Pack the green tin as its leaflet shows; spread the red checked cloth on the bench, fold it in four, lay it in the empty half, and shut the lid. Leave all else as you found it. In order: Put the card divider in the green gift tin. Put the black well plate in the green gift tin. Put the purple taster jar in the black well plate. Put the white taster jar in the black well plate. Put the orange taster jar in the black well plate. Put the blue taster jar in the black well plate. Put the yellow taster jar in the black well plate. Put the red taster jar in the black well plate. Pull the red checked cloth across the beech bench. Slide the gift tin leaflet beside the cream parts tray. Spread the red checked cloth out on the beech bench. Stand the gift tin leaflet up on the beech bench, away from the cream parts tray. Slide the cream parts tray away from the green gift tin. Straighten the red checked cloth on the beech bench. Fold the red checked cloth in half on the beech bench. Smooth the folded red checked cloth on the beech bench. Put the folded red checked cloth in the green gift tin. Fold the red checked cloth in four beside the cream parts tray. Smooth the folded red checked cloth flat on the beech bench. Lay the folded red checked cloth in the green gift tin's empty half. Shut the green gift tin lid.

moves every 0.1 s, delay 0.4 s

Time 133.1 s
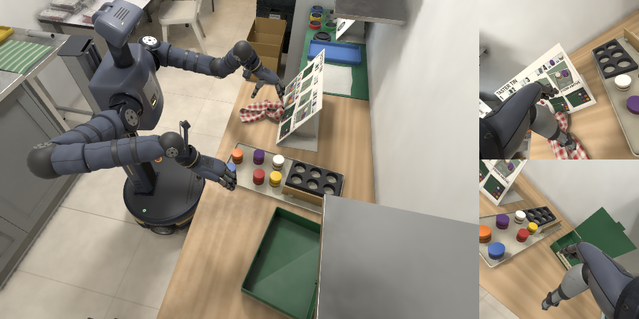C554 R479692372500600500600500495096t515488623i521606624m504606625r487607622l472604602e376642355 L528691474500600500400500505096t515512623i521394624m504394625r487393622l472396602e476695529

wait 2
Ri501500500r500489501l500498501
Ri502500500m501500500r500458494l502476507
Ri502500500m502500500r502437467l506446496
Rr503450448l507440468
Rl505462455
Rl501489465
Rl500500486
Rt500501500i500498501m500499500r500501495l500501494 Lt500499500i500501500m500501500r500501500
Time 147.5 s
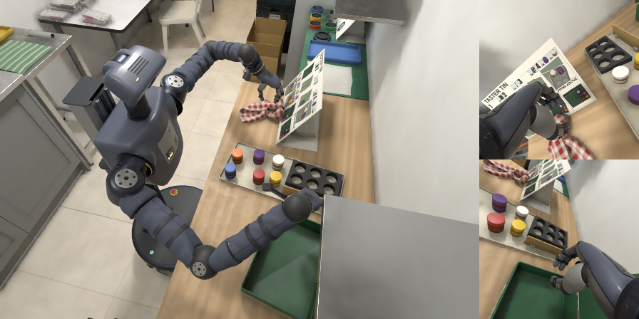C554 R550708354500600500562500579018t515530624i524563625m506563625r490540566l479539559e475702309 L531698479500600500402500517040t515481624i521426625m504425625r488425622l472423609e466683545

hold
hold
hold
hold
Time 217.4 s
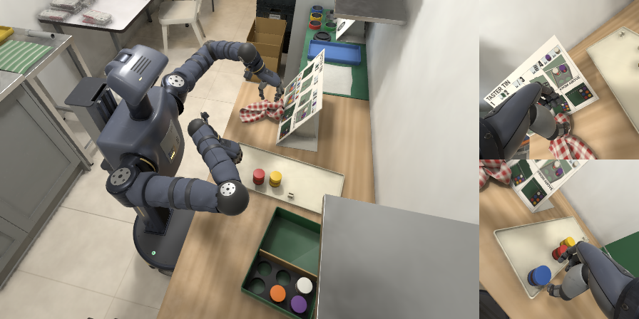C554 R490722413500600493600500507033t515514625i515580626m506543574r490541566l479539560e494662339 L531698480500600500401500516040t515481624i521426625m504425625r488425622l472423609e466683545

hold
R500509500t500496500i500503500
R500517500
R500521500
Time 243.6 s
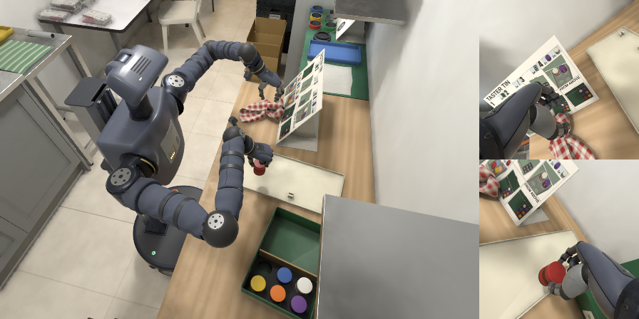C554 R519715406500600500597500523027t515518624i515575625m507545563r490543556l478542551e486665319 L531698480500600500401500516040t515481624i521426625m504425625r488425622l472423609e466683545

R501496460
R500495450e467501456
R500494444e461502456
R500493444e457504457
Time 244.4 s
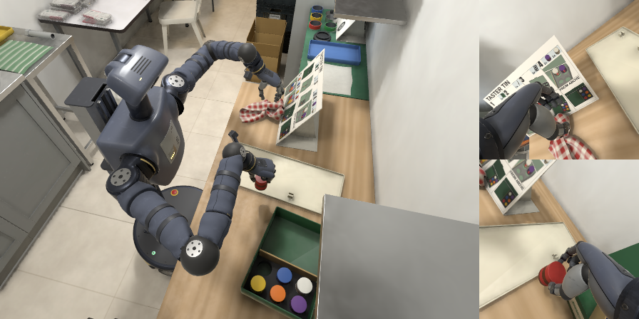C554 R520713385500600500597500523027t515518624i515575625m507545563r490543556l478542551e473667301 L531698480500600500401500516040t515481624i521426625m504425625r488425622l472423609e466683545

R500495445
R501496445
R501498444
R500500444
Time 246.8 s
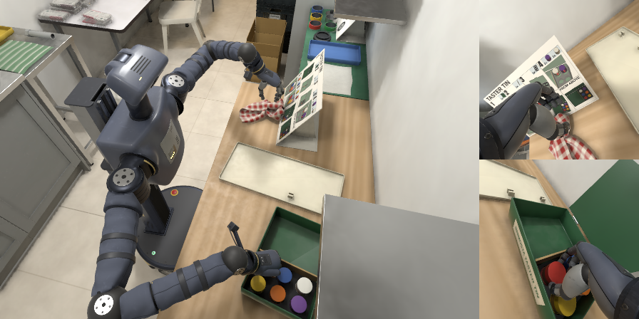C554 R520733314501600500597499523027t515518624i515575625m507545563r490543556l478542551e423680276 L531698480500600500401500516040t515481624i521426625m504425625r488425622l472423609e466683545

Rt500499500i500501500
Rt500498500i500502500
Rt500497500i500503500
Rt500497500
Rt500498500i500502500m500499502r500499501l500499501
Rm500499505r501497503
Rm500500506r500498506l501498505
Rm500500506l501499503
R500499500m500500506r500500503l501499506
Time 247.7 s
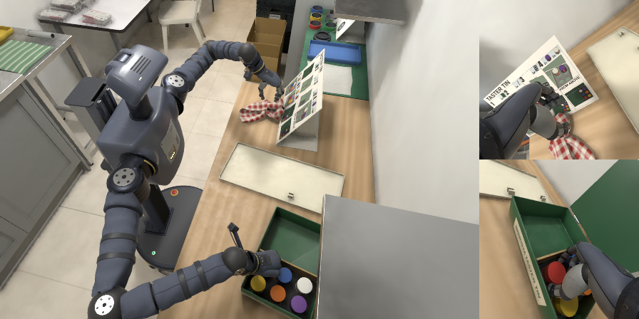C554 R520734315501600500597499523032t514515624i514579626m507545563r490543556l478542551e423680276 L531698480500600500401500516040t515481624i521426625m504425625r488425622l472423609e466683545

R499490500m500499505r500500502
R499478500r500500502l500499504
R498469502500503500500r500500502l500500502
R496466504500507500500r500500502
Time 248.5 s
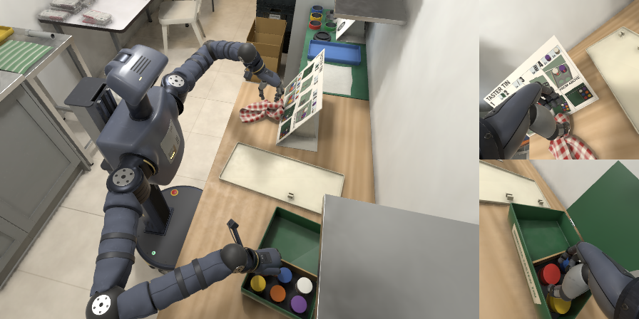C554 R520726315501600500598499521033t514514624i515580626m506543574r490540564l478539559e423679276 L531698480500600500401500516040t515481624i521426625m504425625r488425622l472423609e466683545

R489499509500519499500
R488500509499519500500
R488500509499519500500e510495502
R489500508500519500500
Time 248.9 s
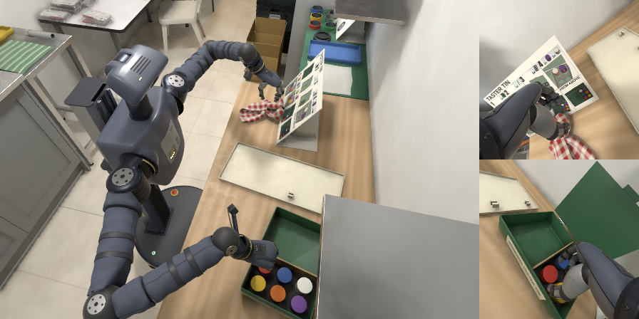C554 R516719317501600500600499499033t514514624i515580626m506543574r490540566l478539560e422677276 L531698480500600500401500516040t515481624i521426625m504425625r488425622l472423609e466683545

R489499508500519500500
R489500508500518500500
R492500507500514500500
R495500505499510500500
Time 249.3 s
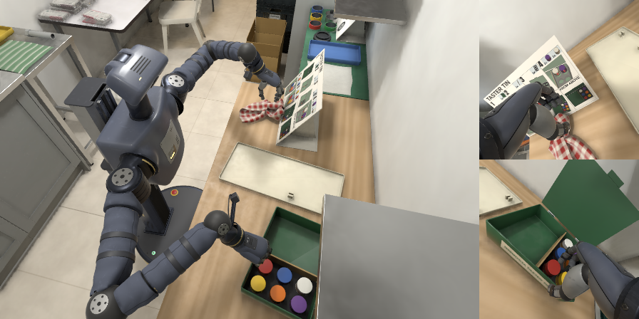C554 R511719321502600499596498471033t514514624i515580626m506543574r490540566l478539560e424677276 L531698480500600500401500516040t515481624i521426625m504425625r488425622l472423609e466683545

R497500502499505500500
R498500501500502500500
hold
R500500500
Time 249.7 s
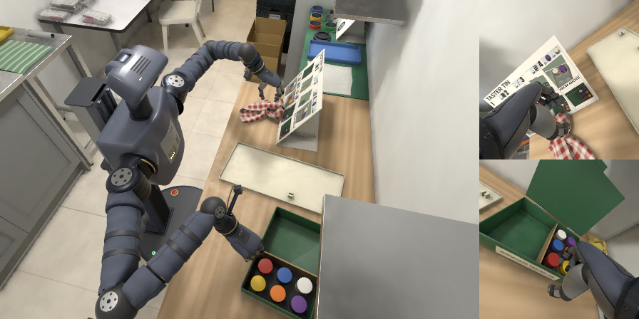C554 R507718324503600499585497448033t514514624i515580626m506543574r490540566l478539560e430676277 L531698480500600500401500516040t515481624i521426625m504425625r488425622l472423609e466683545

hold
R500496500e499495500 L500496500e500496500
R500489500e499488500 L500489500e500490500
R500482500e500485500 L500482500e501486499
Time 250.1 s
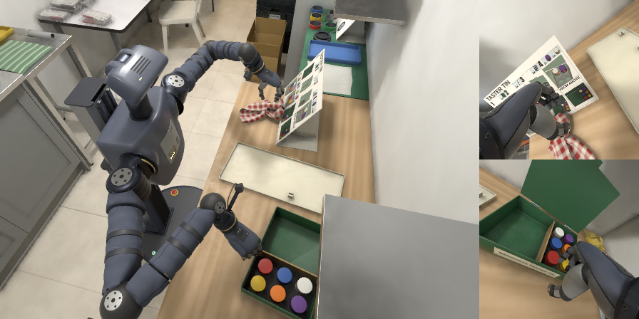C554 R506718325503600498582496443033t514514624i515580626m506543574r490540566l478539560e432675278 L531698480500600500401500516040t515481624i521426625m504425625r488425622l472423609e466683545

R500476500e500480500 L499476500e502481499
R500477500e500479500 L500478500e501480499
R500478500e499480500 L500479500e500480499
R500480500e499480500 L500480500e500480499
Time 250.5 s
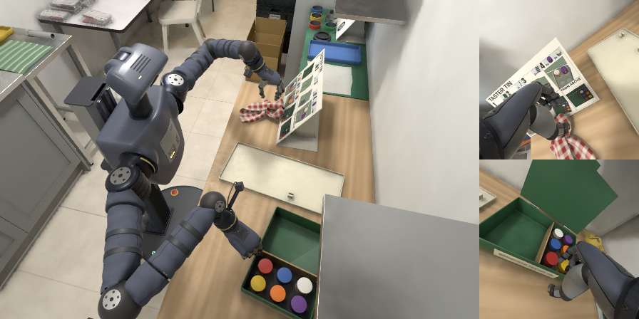C554 R506715325503600498582496444033t514514624i515580626m506543574r490540566l478539560e431673278 L531695480500600500401500516040t515481624i521426625m504425625r488425622l472423609e466681545

R500481500e499481500 L500481500e500482499
R500483500e500483500 L500482500e500483500
R500484500e500483500 L500484500e499483500
R500482500e500481500 L500482500e499480500
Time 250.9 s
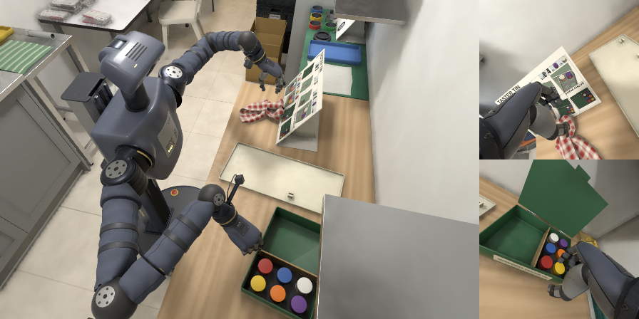C554 R506705325503600498583496444033t514514624i515580626m506543574r490540566l478539560e432665278 L531685480500600500401500516040t515481624i521426625m504425625r488425622l472423609e467673545

R500479500e499479500 L500479500e499479500
R500479500e499480500 L500479500e500480499
R500481500e500482500 L499481500e499481500
R500486500e499481500 L500485500e497480501
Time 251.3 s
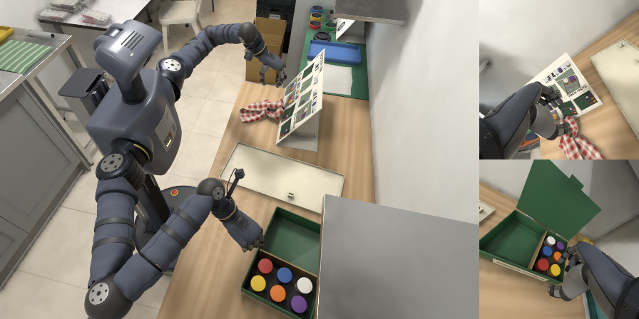C554 R506698325503600498583497444033t514514624i515580626m506543574r490540566l478539560e432657278 L531678480500600500401500516040t515481624i521426625m504425625r488425622l472423609e467665545

R500492500e499487500 L500492500e496486501
Le498495501
hold
hold
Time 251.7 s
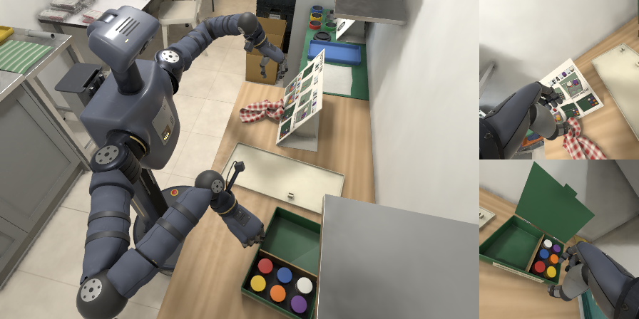C554 R506689325503600498582497444033t514514624i515580626m506543574r490540566l478539560e432648278 L531669480500600500401500516040t515481624i521426625m504425625r488425622l472423609e467657545

hold
hold
B498500504
B494500512
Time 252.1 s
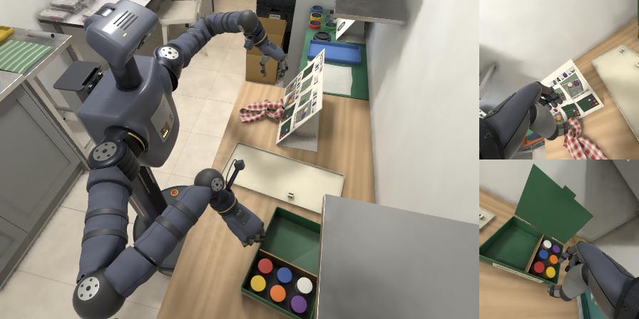C554 R506688325503600498583496444033t514514624i515580626m506543574r490540566l478539560e432645278 L531668480500600500401500516040t515481624i521426625m504425625r488425622l472423609e466653545

B488500524
B483499536
R498498502 L497499502 B478499547
R499499502 B473499555
B469498562
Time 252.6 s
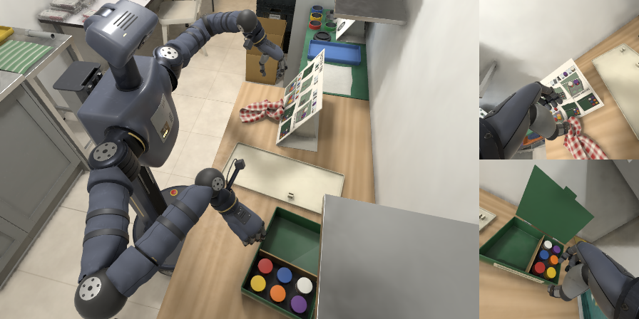C554 R507688326503600498583497445033t514514624i515580626m506543574r490540566l478539560e432645278 L530668482500600500401500515040t515481624i521426625m504425625r488425622l472423609e463653546

R499500500500499500500 L498499500 B466498570
L498499501 B463498574
B461497577
R499499500 B460497580
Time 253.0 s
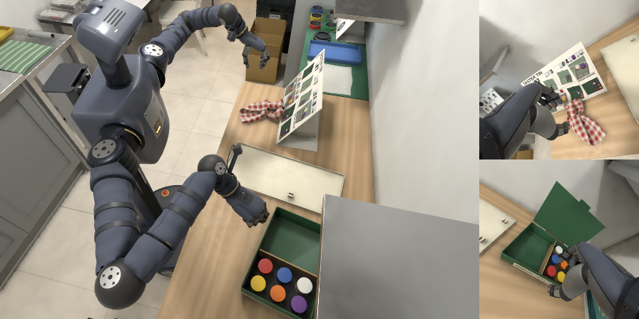C554 R508688341503600498590497456033t514514624i515580626m506543574r490540566l478539560e441645284 L511668498500600500400500502040t515481624i521426625m504425625r488425622l472423609e437653553

B461497579
B462497577
B463497574
B465498568
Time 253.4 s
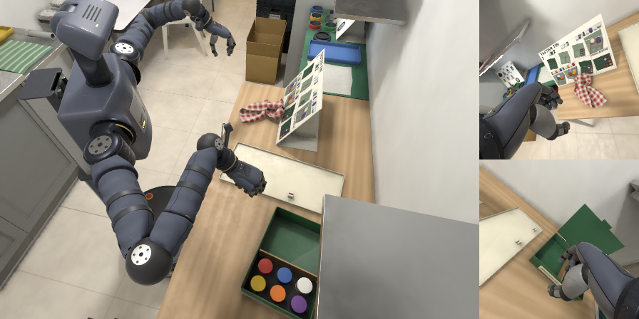C554 R507688366503600499597497477033t514514624i515580626m506543574r490540566l478539560e454645295 L475668520500600500402500480040t515481624i521426625m504425625r488425622l472423609e391653558

B469498561
B473498555
B477499546
B482499534
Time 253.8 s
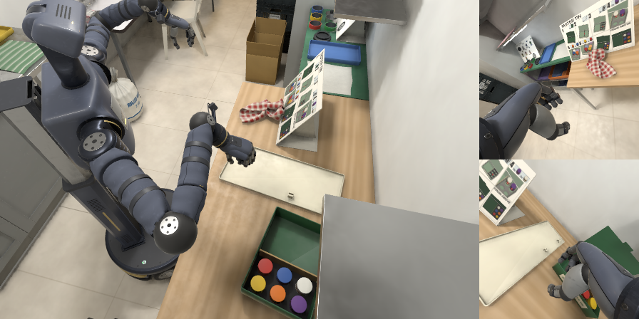C554 R500688392503600500600497501033t514514624i515580626m506543574r490540566l478539560e465645310 L433668534500600500409500458040t515481624i521426625m504425625r488425622l472423609e342653551

R501501499 L502500499 B488499524
L503500499 B494499514
R502501499500501500500 B498499502
L503501501 B500499492
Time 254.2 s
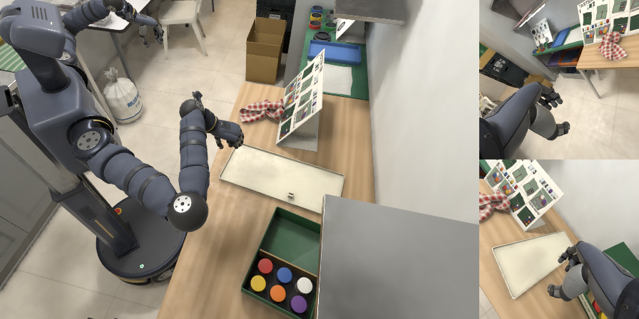C554 R490688408504600500598496517033t514514624i515580626m506543574r490540566l478539560e470645322 L401668537500600500418500443040t515481624i521426625m504425625r488425622l472423609e309653539

B501499481
B501499470
R500500498 B500499460
R500500498 L501499499 B500499451
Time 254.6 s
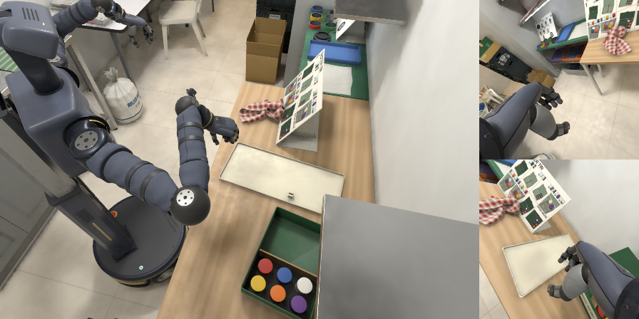C554 R487688412504600501598496521033t514514624i515580626m506543574r490540566l478539560e470645325 L392668537500600500420500440040t515481624i521426625m504425625r488425622l472423609e300653535

B500499443
R500500499 L501500499 B500499436
L501500499 B499499430
B499499425
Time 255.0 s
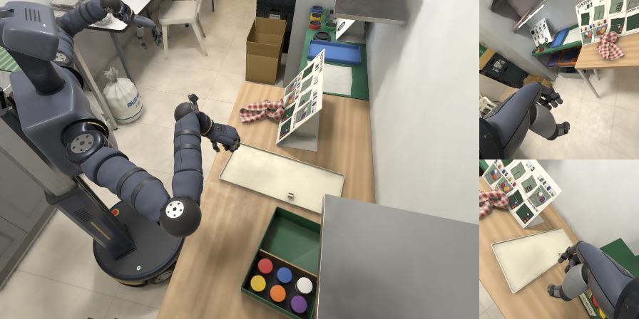C554 R488688401504600500599496513033t514514624i515580626m506543574r490540566l478539560e464645316 L404668534500600500416500446040t515481624i521426625m504425625r488425622l472423609e312653539

B500499422
R500500499 B500499419
R500500499 B500499418
B499499419
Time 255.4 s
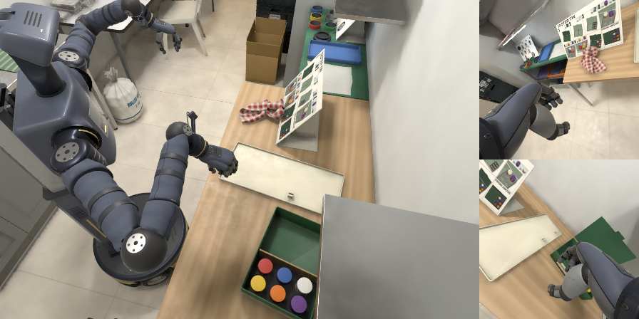C554 R485688376504600499600496494033t514514624i515580626m506543574r490540566l478539560e445645297 L427668522500600500407500463040t515481624i521426625m504425625r488425622l472423609e338653544

B499499421
B499499424
B500499428
B499499434
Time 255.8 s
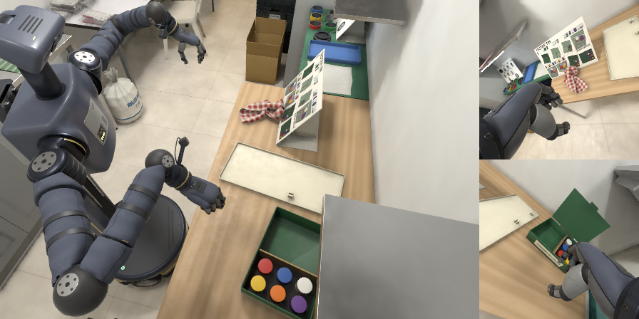C554 R475688345503600499596496471033t514514624i515580626m506543574r490540566l478539560e417645278 L453668501500600500401500486040t515481624i521426625m504425625r488425622l472423609e372653544

B499499441
R500499501 B499499448
R500499501 B499499457
B499499467
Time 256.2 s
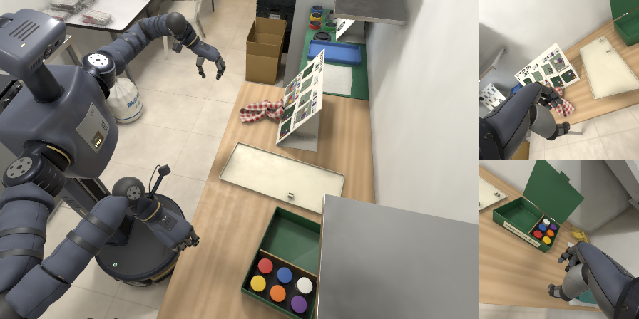C554 R458688319503600498586496450033t514514624i515580626m506543574r490540566l478539560e387645266 L473668475500600500400500509040t515481624i521426625m504425625r488425622l472423609e403653536

R501500501 L500500501 B500499477
L500500502 B500499487
R501500501 L500500502
hold
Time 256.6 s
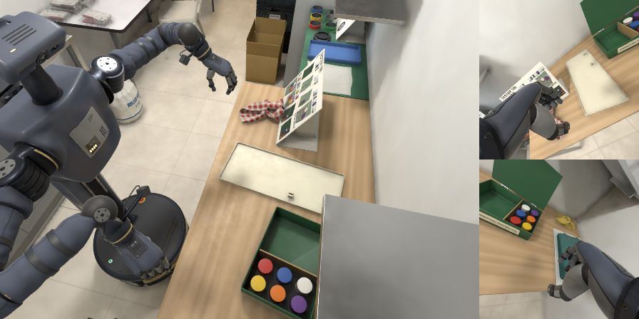C554 R443688303503600498577496437033t514514624i515580626m506543574r490540566l478539560e365645263 L482668456500600500403500524040t515481624i521426625m504425625r488425622l472423609e423653526

L499500501
hold
hold
hold
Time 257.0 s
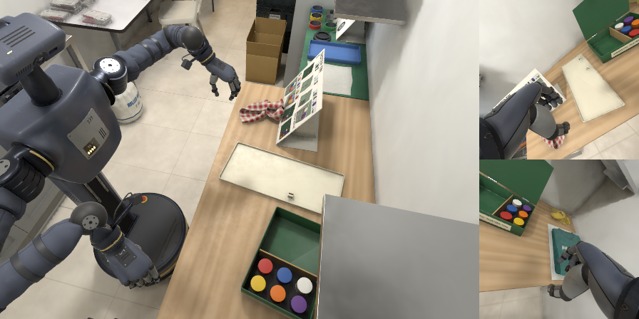C554 R439688299503600498574496433033t514514624i515580626m506543574r490540566l478539560e359645262 L485668450500600500404500529040t515481624i521426625m504425625r488425622l472423609e429653523

hold
B500500500
Lt500503501i500496501m500499501
Lt500511502i501489502m500491502r500511496l501505500
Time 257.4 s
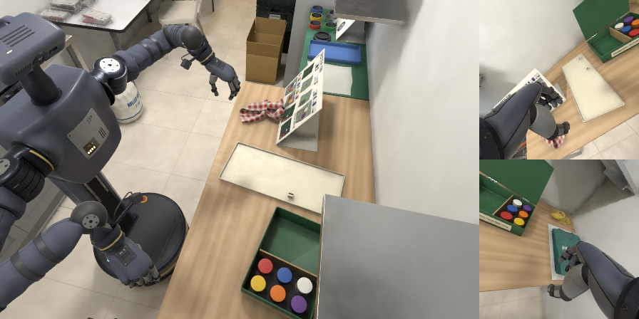C554 R439688299503600497574496433033t514514624i515580626m506543574r490540566l478539560e359645262 L484668450500600500404500529040t515481624i521426625m504425625r488425622l472423609e428653523

Lt500522501i502478501m501480502r501527480l503521493
Lt500524499i502478499m502474500r502532460l507537473
Lt500520497i502481497m502478498r502519455l506530457
Lr501508470l502514461
Lr501501489l500502481
Lr500500498
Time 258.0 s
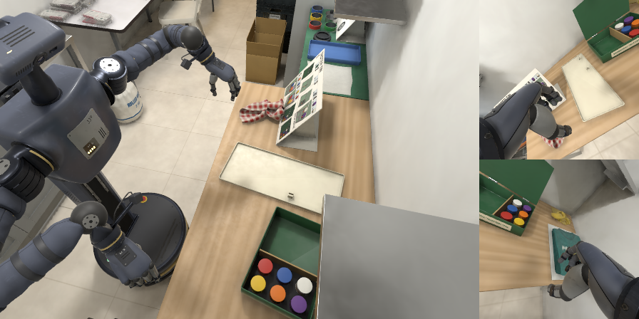C554 R439688299503600497574496433033t514514624i515580626m506543574r490540566l478539560e359645262 L484668450500600500404500529063t515493626i522413627m504416627r488439615l474432608e428653523

L500501500t500492501i500503501m500504500r500499496l500499497
L502506504500497500500t500484501i500512501m500512500l500499497
L505513510500493500500t500484501m500513500
L508522517500489500500t500487500i500511500m500512500
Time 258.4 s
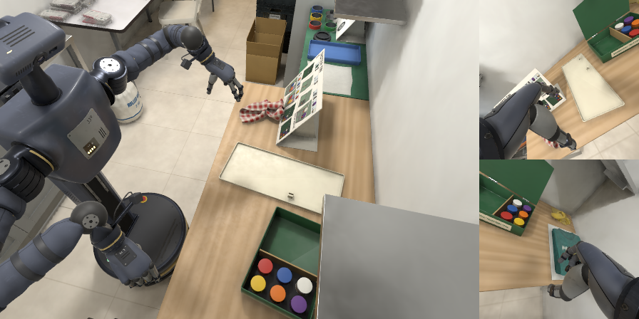C554 R439688299503600497574496433033t514514624i515580626m506543574r490540566l478539560e359645262 L484668450500600500404500529096t515512623i524394624m506394625r490460571l478462563e428653523

L510529522500486500500t500486500i500511500m500512500
L512533525500483500500t500486500i500512500m500512500
L512534525500482500500t500487500i500511500m500512500
L512534525500483500500t500496500i500511500m500512500
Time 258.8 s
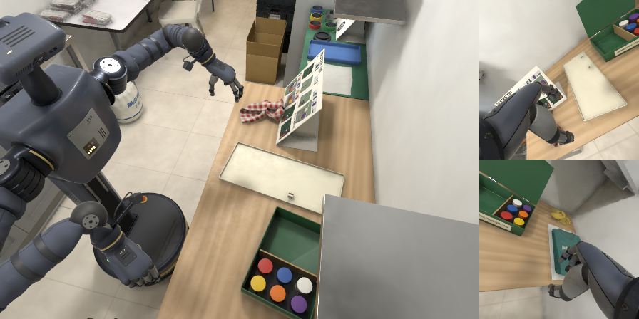C554 R439688299503600497574496433033t514514624i515580626m506543574r490540566l478539560e359645262 L485671452500600500403500524078t515498624i524405626m506404625r490459567l478461560e427653524

L513534525500483500500t500498500i500510500m500505500
L513534525500482500500t500498500i500506500m500505500
L512533525500482500500i500503500m500503500
L512534525500483500500t500499500i500502500m500502500r500500499
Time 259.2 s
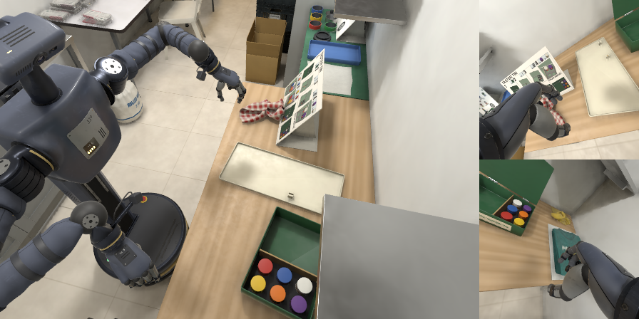C554 R439688300503600497574496433033t514514624i515580626m506543574r490540566l478539560e359645262 L490684462499600500400499501048t515482624i524419626m506419625r490459567l478461560e420652528

L512534525500483500500t500493499i500505499m500504499r500500498l501500498
L512534525501483500500t500499500i500501500m500501500r500500499l501500500
L512534525501483500500i500499500
L513534525500483500500r500500501l500500501
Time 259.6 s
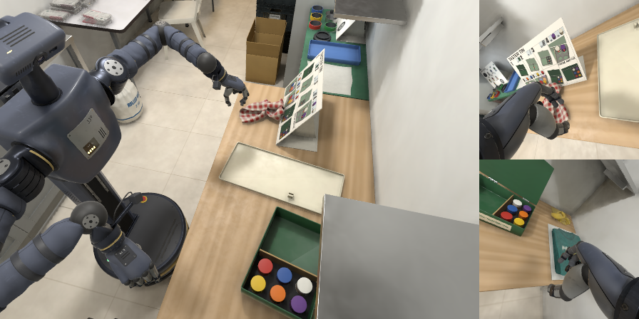C554 R439688299503600497574496433033t514514624i515580626m506543574r490540566l478539560e359645262 L496699473499600499403499475036t515479624i524428626m506427625r490459567l478461560e418653528

L513534525500483500500
L512533525500483500500
L511532524501483500500
L509526519501487500500
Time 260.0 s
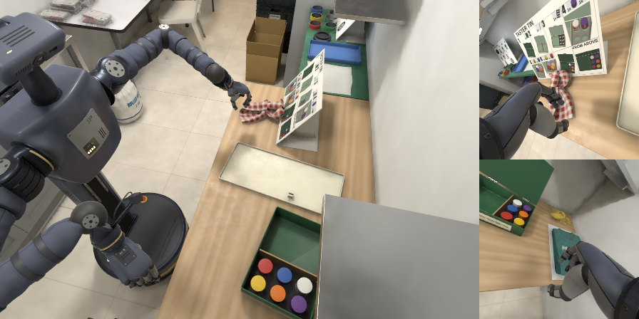C554 R439688299503600497574496433033t514514624i515580626m506543574r490540566l478539560e359645262 L501713484499600499413499452032t515477624i524430625m506429625r490460566l479461559e420656527

L506517513500491499500
L503508507500495499500
L501503502
hold
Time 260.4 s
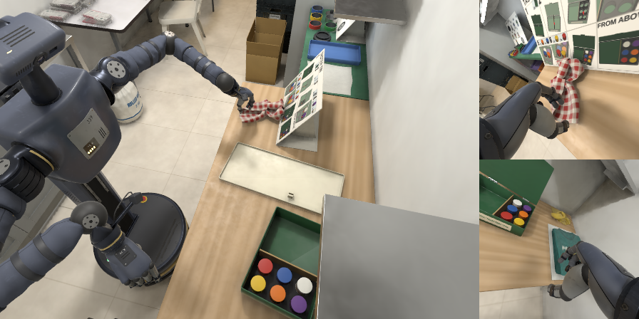C554 R439688300503600497574496433033t514514624i515580626m506543574r490540566l478539560e359645262 L506728495498600499428498431033t515478624i524429625m506429625r490460566l479461560e424662525

hold
L500508500
L500516501
L500523501e503505497
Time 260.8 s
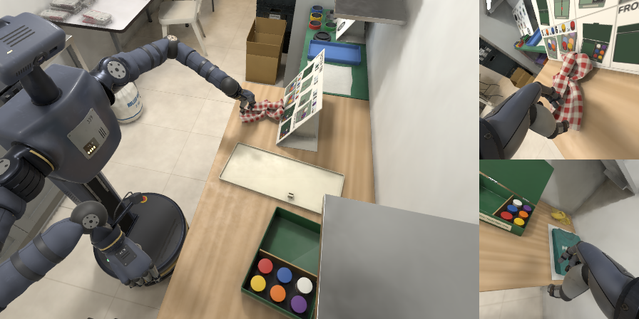C554 R439688300503600497574496433033t514514624i515580626m506543574r490540566l478539560e359645262 L508733498499600499434498425033t515478624i524429625m506429625r490460566l479461560e425665523

L500525501
L500521501
L499516500
L500508500
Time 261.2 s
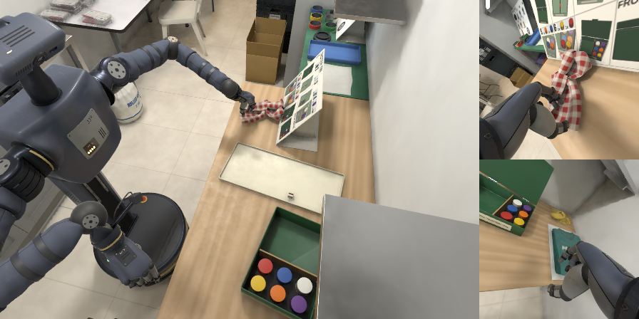C554 R439688299503600497574496433033t514514624i515580626m506543574r490540566l478539560e359645262 L508736498499600499434499425033t515478624i524429625m506429625r490460566l479461560e426666523

hold
hold
hold
L500501500
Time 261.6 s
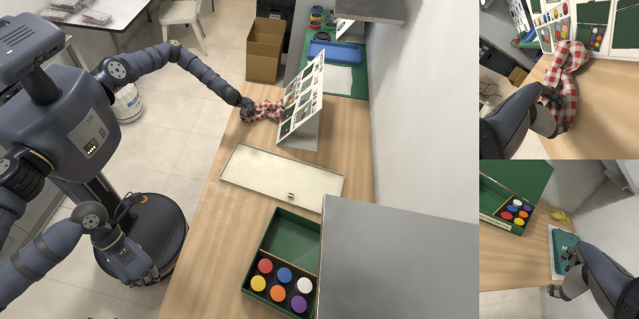C554 R439688300503600497574496433033t514514624i515580626m506543574r490540566l478539560e359645262 L508745498499600499434498425033t515478624i524429625m506429625r490460566l479461560e427669521

L500502500
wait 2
Lt500495500i500505500m500505500
hold
Lt500495500i500505500m500505500
Lt500495500i500505500m500505500
Lt500495500i500505500m500505500
Lt500495500i500505500m500505500
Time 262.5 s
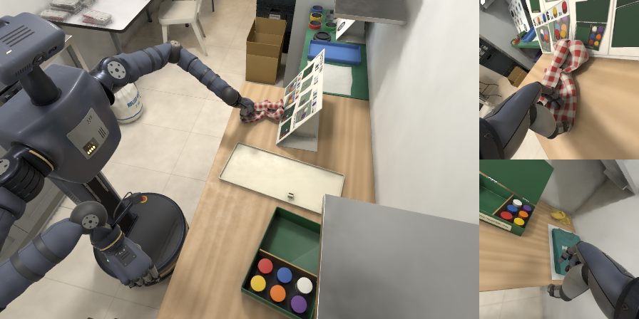C554 R439688299503600497574496433033t514514624i515580626m506543574r490540566l478539560e359645262 L508745498500600499434499425032t515477624i524430625m506430625r490460566l479461560e427669521

Lt500495500i500505500m500505500
Lt500495500i500505500m500505500
Lt500494500i500505500m500505500
Lt501494500i500506500m500505500
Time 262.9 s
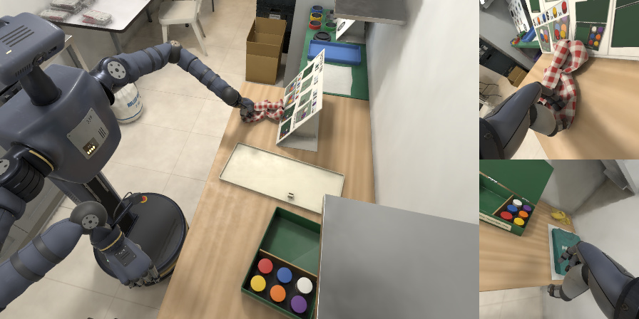C554 R439688299503600497574496433033t514514624i515580626m506543574r490540566l478539560e359645262 L508745498499600499434499425020t515472625i524437625m506437625r490460566l479461560e427669521

Lt501494500i500506500m500505500
Lt501493500i500506500m500505500
Lt500493499i500507499m500505500
Lt500492499m500505499
